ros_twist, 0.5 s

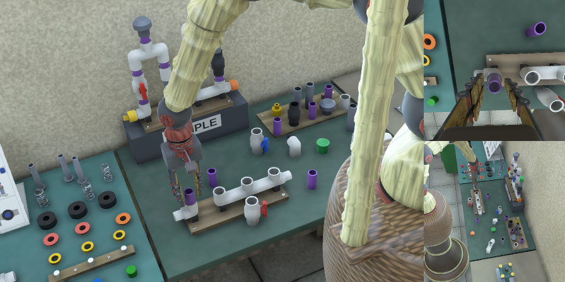R 425 385 118, 0 0 -100, 5 -100 0, 42. Base. Camera -493 565 1087, 73 -21 -65, -34 -94 -9

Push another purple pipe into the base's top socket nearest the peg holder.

twist: {linear: {x: 0.010, y: -0.007, z: 0.082}, angular: {x: 0.00, y: 0.00, z: 0.00}}
gripper: {position: 0.047}
cmd_vel: {linear: {x: 0.000, y: 0.000}, angular: {z: 0.000}}
